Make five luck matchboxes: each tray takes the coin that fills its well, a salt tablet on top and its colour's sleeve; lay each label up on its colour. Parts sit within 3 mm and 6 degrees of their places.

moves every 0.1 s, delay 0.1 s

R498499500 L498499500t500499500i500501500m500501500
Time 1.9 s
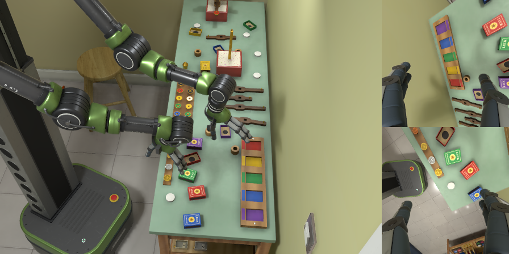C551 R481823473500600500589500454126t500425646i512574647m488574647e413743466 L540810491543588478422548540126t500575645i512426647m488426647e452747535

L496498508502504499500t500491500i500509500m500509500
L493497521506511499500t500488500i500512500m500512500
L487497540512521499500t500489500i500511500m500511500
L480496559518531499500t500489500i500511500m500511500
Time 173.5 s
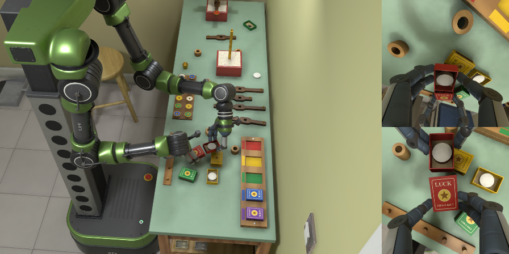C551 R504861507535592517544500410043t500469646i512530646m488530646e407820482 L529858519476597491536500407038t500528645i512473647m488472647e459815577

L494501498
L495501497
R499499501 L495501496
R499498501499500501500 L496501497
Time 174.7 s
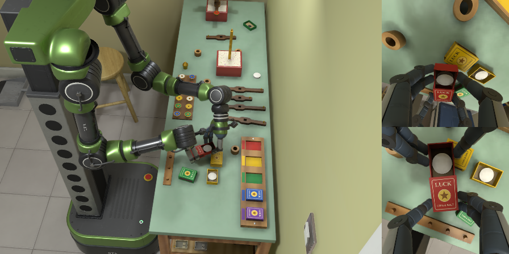C551 R504858508520598508537500407043t500469646i512530646m488530646e416821482 L524858517476597491536500407038t500528645i512473647m488472647e456816578

R501497502499501503500 L491500497
L490500497
L491500498
hold
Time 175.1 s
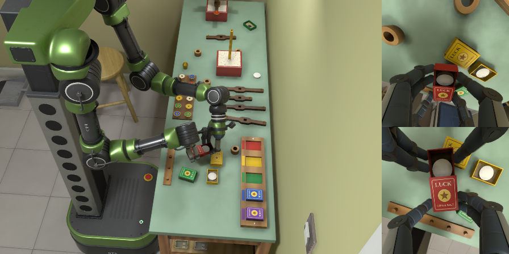C551 R504858509516598506536500407043t500469646i512530646m488530646e418821482 L522858516476597491536501407038t500528645i512473647m488472647e454817578

L496499499
hold
hold
L500499500t500493499i500506499m500506499
L501499501t500497500i500502500m500502500
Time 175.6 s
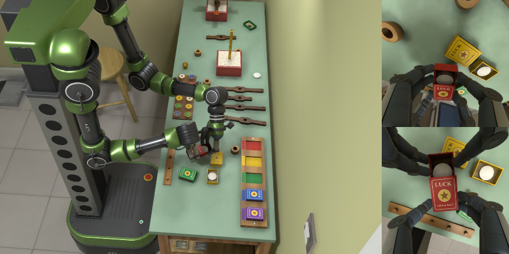C551 R504858509516598506536500407043t500469646i512530646m488530646e418821482 L521858515476597491536501407039t500528645i512473647m488472647e454817578

L502499502t500501500i500499500m500499500
L505500502500500502500t500502500i500498500m500498500
L514502506497500507500t500503500i500497500m500497500
R499500500 L522504511495500513500t500504500i500496500m500496500
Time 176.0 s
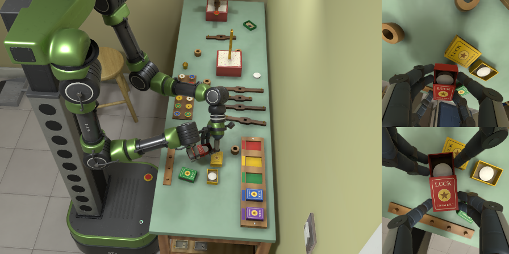C551 R505858509517598506536500407043t500469646i512530646m488530646e418821482 L522858516474596491536501407042t500530645i512471647m488471647e456816578

L519504521495500513500t500504500i500495500m500495500
L509502528
L496500524t500502500i500498500m500498500
L488499515
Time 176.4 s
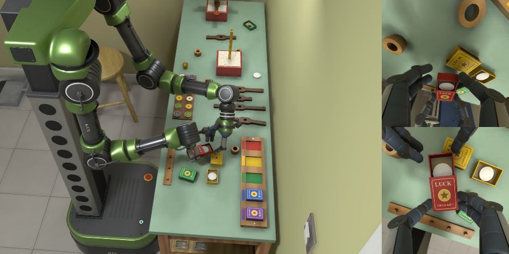C551 R505858509516598506536500407043t500469646i512530646m488530646e418821482 L527859523463592486536501407051t500534645i512466647m488466647e461814579

L483498504
L481498497
L478499493
L476499491
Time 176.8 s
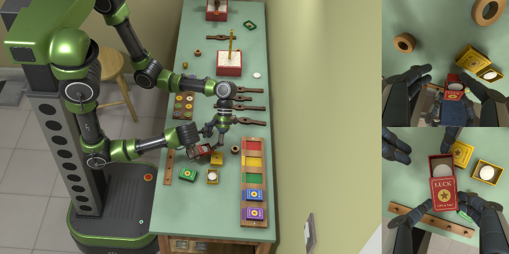C551 R504858509516598506536500407043t500469646i512529646m488529646e417821482 L523859523463592486536501407052t500536645i512466647m488466647e457816580

L477498492
L480498493
L486498495
L491499497
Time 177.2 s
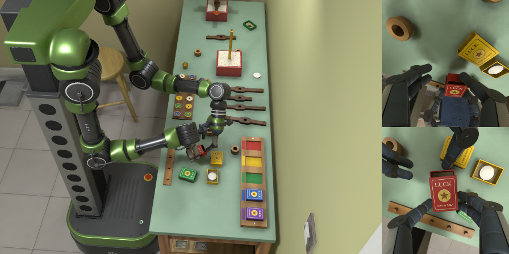C551 R504858509516598506536500407043t500469646i512529646m488529646e417821482 L517859521463592486537501407053t500536645i512466647m488466647e453817581

Lt500499501
hold
hold
R502498493500501499500 L508498504
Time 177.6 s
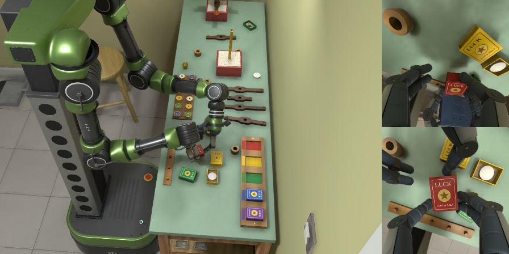C551 R504858509516598506536500407043t500469646i512529646m488529646e418821482 L516859521463592486537501407053t500536646i512466647m488466647e452817581

R503497485500502499500 L515496508500501499500
R506496473500504500500 L509493513500503496500
R510495463500505500500 L493492517501505491500t500500499
R520495456499509500500 L472491524502509485500
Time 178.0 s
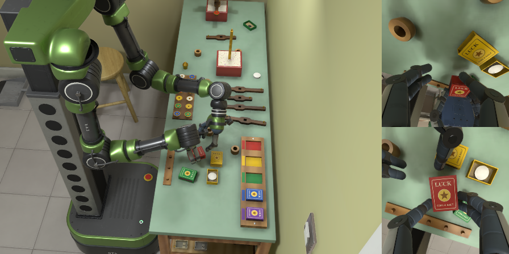C551 R506857504517598506534500406043t500469646i512529646m488529646e418821482 L519858523464593487535500406052t500535646i512466647m488466647e453817582

R531495456499512500500 L456491531504513479500
R544496471499514500500 L448491535505516477500
R555497492499515500500 L448492536506516477500
R559499514500514500500 L456495530506514481500
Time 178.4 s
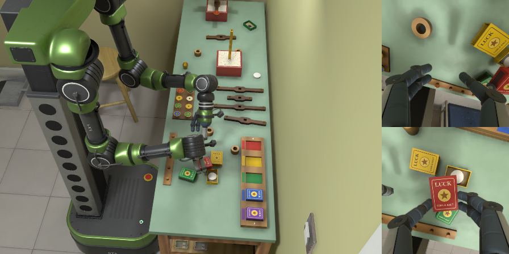C551 R516856492517598504522500402043t500469646i512529646m488529646e429821481 L507855533484599494522498402052t500535645i512466647m488466647e433821590

R559500529500513500500 L466497524505510485500
R557500538500511500500 L479499515503506491500
R555500543500510499500
R553500546500509499500
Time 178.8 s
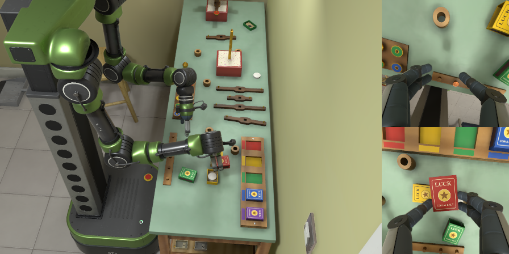C551 R537856501516599501507499400043t500469646i512529646m488529646e444818482 L497854540500600500511500401052t500535645i512466647m488466647e421821596

R552501548500508499500
R551502548500508499500
R550503547500507499500
R546503542500506499500
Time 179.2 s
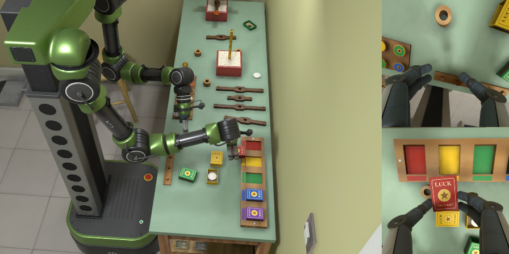C551 R551857514517599499499499400043t500469646i512529646m488529646e459813487 L497854540500600500511500401052t500535645i512466647m488466647e421821596

R540503537501505499500
R531503528501504499500
R522503521500503499500
R513501512500502499500
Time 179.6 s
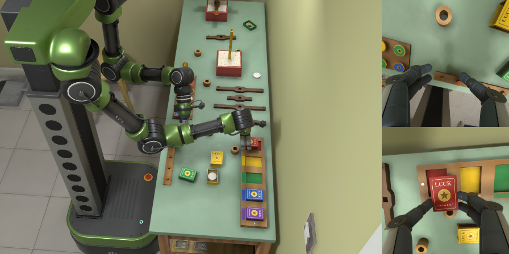C551 R564859525517599498494499400043t500469646i512529646m488529646e469807492 L497854540500600500511500401052t500535645i512466647m488466647e421821596

hold
hold
hold
hold
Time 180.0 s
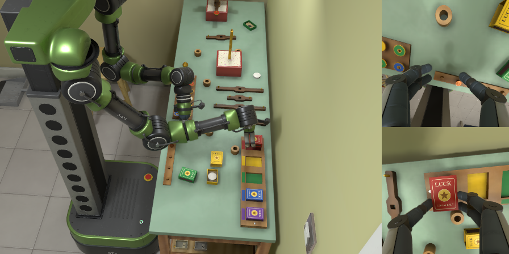C551 R566859527517598498492499400043t500469646i512529646m488529646e471806493 L497854540500600500511500401052t500535645i512466647m488466647e421821596

hold
hold
L499500499
R498500499
hold
hold
R499499500
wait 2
R500508500500500499500
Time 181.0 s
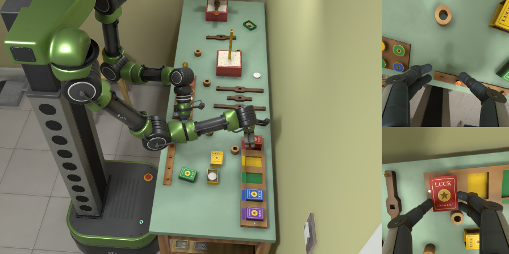C551 R566859527517598498492499400043t500469646i512529646m488529646e471806492 L497854540500600500511500401052t500535645i512466647m488466647e421821596

R500516500500500498500
R499520500
R499516500
R499510500
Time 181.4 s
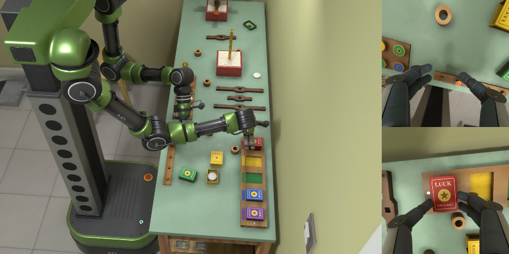C551 R566864527519598498492499400043t500469646i512529646m488529646e470807492 L497854540500600500511500401052t500535645i512466647m488466647e421821596

hold
hold
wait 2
R499500500t500505499i500497499m500496499
Rt500500501i500499500m500499500
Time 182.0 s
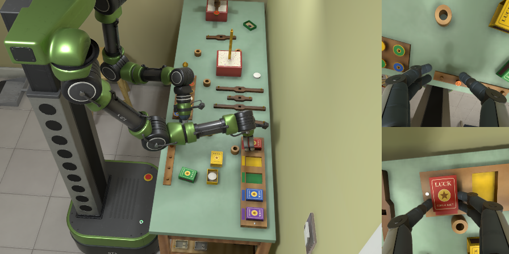C551 R566866527519598498492499400044t500469646i512530646m488530646e470807492 L497854540500600500511500401052t500535645i512466647m488466647e421821596

Rt500498500i500501500m500501500
R499497500t500497500i500503500m500503500
R499481500t500497499i500504500m500504500
R499465500t500496499i500505500m500505500
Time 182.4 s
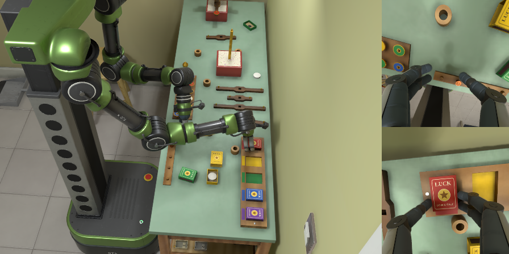C551 R566865527519598498492499400049t500466646i512532646m488532646e470807492 L497854540500600500511500401052t500535645i512466647m488466647e421821596

R499465500
R499476500t500498500
hold
hold
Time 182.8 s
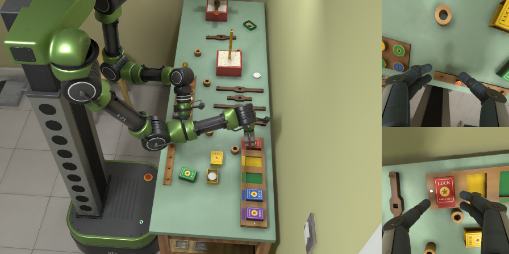C551 R566856527519598498492499400056t500463645i512535646m488535646e470807492 L497854540500600500511500401052t500535645i512466647m488466647e421821596

hold
hold
hold
B500506500
B500517500
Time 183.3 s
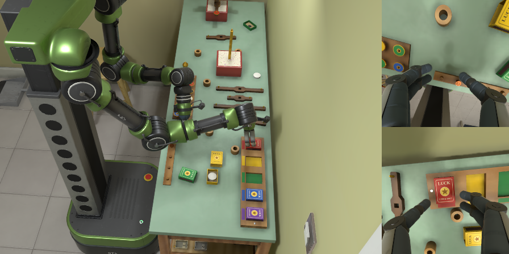C551 R566856527519598498492500400056t500463646i512536646m488535646e470807493 L497854540500600500511500401052t500535645i512466647m488466647e421821597

B500530500
B500541500
B500551500
B500558499
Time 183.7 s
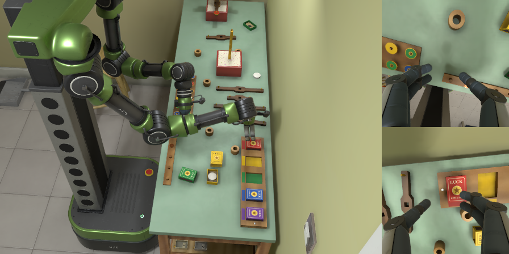C551 R567856540519598498492500400056t500463646i512536646m488535646e471807509 L498854553500600500511500401052t500535645i512466647m488466647e422821613

B500563499
B500565499
B500564500
B500561500
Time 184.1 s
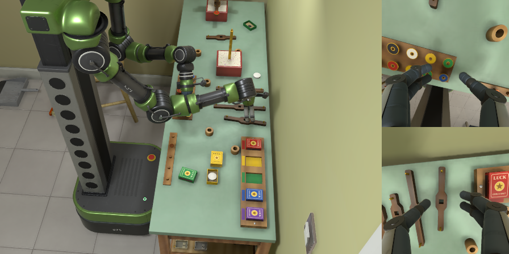C551 R569856566519598498492499400056t500463646i512536646m488535646e473807536 L500854580500600500510500401052t500535645i512466647m488466647e424821639

B500556500
B500549500
B500539500
B500528500
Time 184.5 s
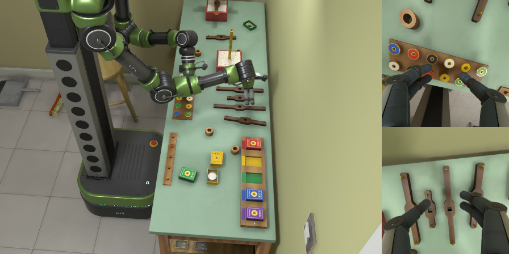C551 R571856590519598498492499400056t500463646i512536646m488535646e474807557 L501855603500600500511500401052t500535645i512466647m488466647e425821660

B500516500
hold
hold
hold
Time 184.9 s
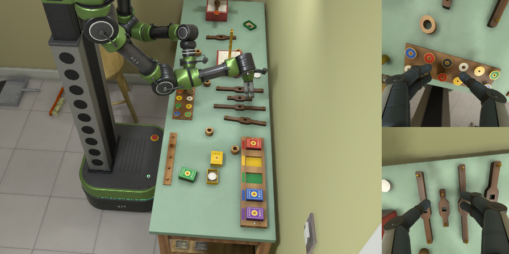C551 R571856595519598498492499400056t500463646i512536646m488535646e475807561 L502854608500600500510500401052t500535645i512466647m488466647e426821664

hold
R499499502
hold
hold
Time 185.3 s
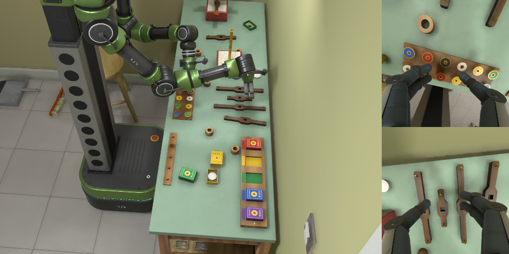C551 R571856595519598498492499400056t500463646i512536646m488535646e475807561 L502854608500600500511500401052t500535645i512466647m488466647e426821664

hold
hold
R494494488502504500500t500495500i500506500m500506500 L504496510498506496500t500507500i500493500m500493500
R489490474504510501500 L509493523495513490500
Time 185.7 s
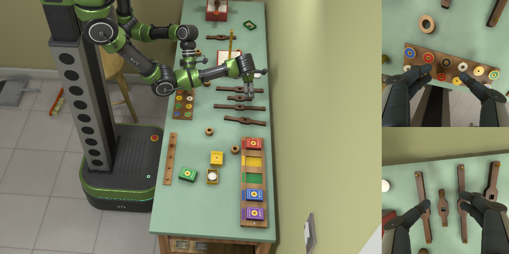C551 R571856595519598498492499400056t500463646i512536646m488535646e474807560 L502854608500600500510500401052t500535645i512466647m488466647e425821664

R480488453506518502500 L516490540494522482500
R473490436508525503500 L521490551494530476500
R468494425510529504500 L523492557499535471500
R466498419510531505500 L525495559504538469500
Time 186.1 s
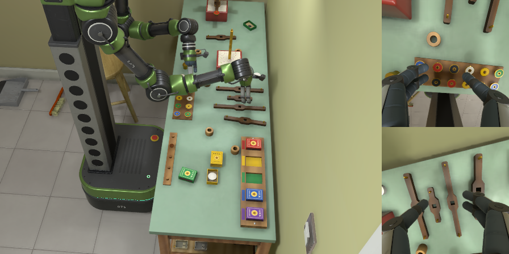C551 R565853581517599501473506404066t500458646i512541646m488541646e464813553 L507852620517598492486494401065t500542645i512460647m488460647e419820664

R466501418510532505500 L525498558511538469500
R466503417510532506500 L524500556516538470500
R466504418509533506500 L523501553522537473500
R466504418509532507500 L522501550527536476500
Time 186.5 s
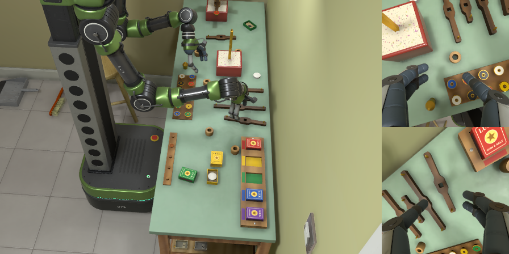C551 R555853555513599508442514420066t500458646i512541646m488541646e452817546 L516851638545589488449514415065t500542645i512460647m488459647e416820660

R465504418509532507500 L521499547531535479500
R466504417508532508500 L521498545534535483500
R465505417508533508500 L521497544536535487500
R466505417507533509500 L521497542538534491500
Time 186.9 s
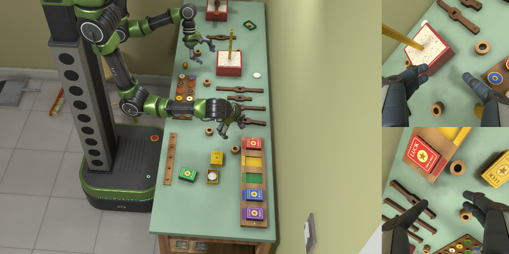C551 R544854530509599514417515446066t500458646i512541646m488541646e445819542 L523851653561579494430550449065t500542645i512460647m488459647e419820659

R466506417507532509500 L522498540539534495500
R466507418507532510500 L522499538539534498500
R467510421506530510500 L524499537539534502500
R469513426505529510500 L524500536538534506500
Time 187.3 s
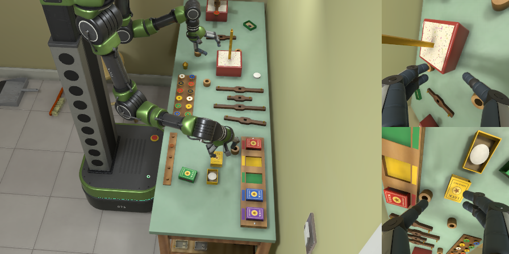C551 R534857504505598520403510479066t500458646i512541646m488541646e444818537 L530850665565576502424565500065t500542645i512460647m488459647e425821660

R474515439504523508500 L526500536537535509500
R480515455503518506500 L527501537535536512500
R488511473501511504500 L529501537533537515500
L530502538531538517500
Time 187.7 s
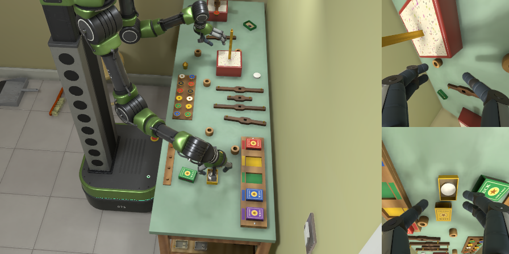C551 R526861485503597525400502504066t500458646i512541646m488541646e445817531 L538851676560580507429549551065t500542645i512460647m488459647e436821660

L532502539529539519500
R498500499 L533503540526539521500
L534504541523540522500
R499499500 L536504542520542522500
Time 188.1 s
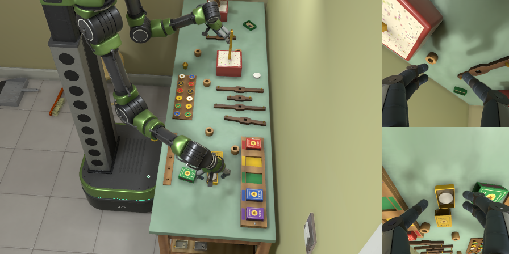C551 R525862483502597524400500507066t500458646i512541646m488541646e445817531 L548852688546588510452515587065t500542645i512460647m488459647e448820662

L537505544516543522500
L539505546514544522500
L541505548511545521500
L543506550508546520500
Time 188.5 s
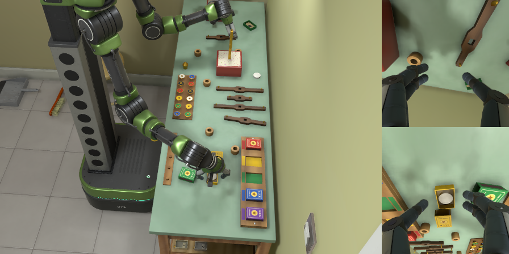C551 R525862483502597524400500507066t500458646i512541646m488541646e445817531 L559854702528596508496493600065t500542645i512460647m488459647e462816666

L546508552505548518500
L547509553503548517500
L548511554501548514500
L547512553500545512500
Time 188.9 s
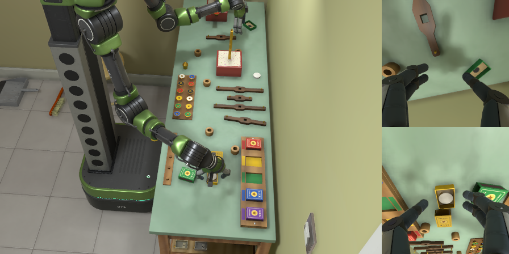C551 R525862483502597524400500507066t500458646i512541646m488541646e445817531 L573858717509599504546492588065t500542645i512460647m488459647e479808676

L540512546499538508500
L531509535499529505500
L519506521499518502500
hold
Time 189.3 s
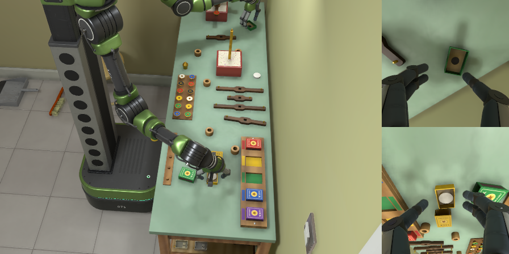C551 R525862483502597524400500507066t500458646i512541646m488541646e445817531 L585862731499600501577500563065t500542645i512459647m488459647e493795686

L503500503
hold
hold
hold
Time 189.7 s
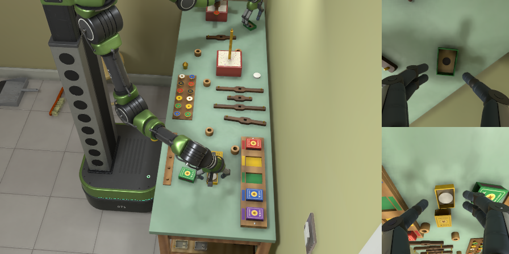C551 R525862483502597524400500507066t500458646i512541646m488541646e445817531 L586862733500600501581500559065t500542645i512459647m488459647e494794687

R500510501t500504500i500496500m500496500 L500510500t500496500i500504500m500504500
R500520501t500505500i500495500m500495500 L500520500499501499500t500495500i500505500m500505500
R499523501t500505500 L500524500t500495500
R499519501t500505500i500495500m500495500 L499520500t500495500i500505500m500505500
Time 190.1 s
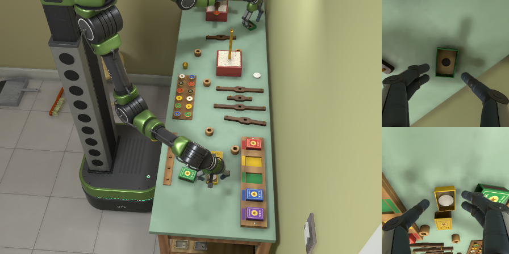C551 R525867484502597524400500507058t500462646i512537646m488537646e445817531 L587867733500600500581500559058t500538645i512463647m488463647e495793688

R499511501t500505500i500495500m500495500 Lt500498500i500502500m500502500
R499505500500500500500t500505500i500495500 Lt500494499i500505499m500505499
R499502500t500505500i500495500m500495500 Lt500499500i500502500m500502500
Rt500505500i500495500m500496500 Lt500495499i500504499m500504499
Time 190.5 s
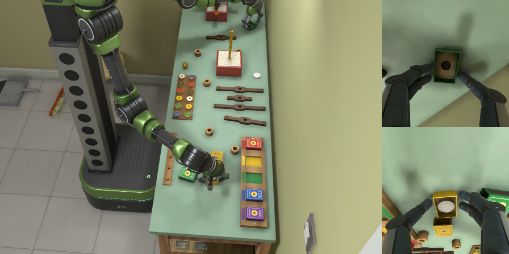C551 R525870484502597524400500507047t500468646i512532646m488532646e445817532 L587870733500600500581500558049t500534645i512467646m488467646e496792688

Rt500505500i500495500m500496500 Lt500501500i500499500m500500501
Rt500505500i500495500m500496500 Li500499500m500499500
Rt500502500i500495500m500496500 L499499500t500502501m500499500
Rt500500499i500501500m500499500
Rt500505499i500498500m500498500 L499499500t500497500i500504500m500505500
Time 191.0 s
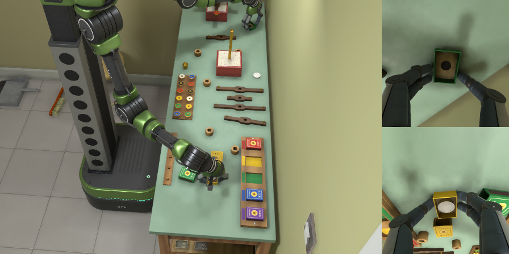C551 R525870484502597524400500507041t500470646i512528647m488529646e445817532 L587870733500600500581500558050t500534645i512467646m488467646e496792689

Rt500509498i500495499m500496499 Lt500495500i500505500
Rt500512497i500492498m500493499 Lt500495500m500505500
Rt500510497 Lt500495500i500505500m500505500
Ri500491498m500492498 Lt500499500i500505500m500505500
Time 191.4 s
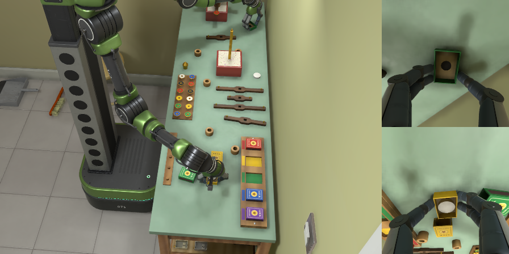C551 R525870484502597524400500507039t500473645i512529647m488529646e445817532 L587870733500600500581500558042t500530645i512471646m488472647e496792689

Rt500509498 Lt500499500i500501500m500501500
Lt500495499i500502499m500503499
Lt500490498i500504499m500505499
Lt500489497i500507498m500507498
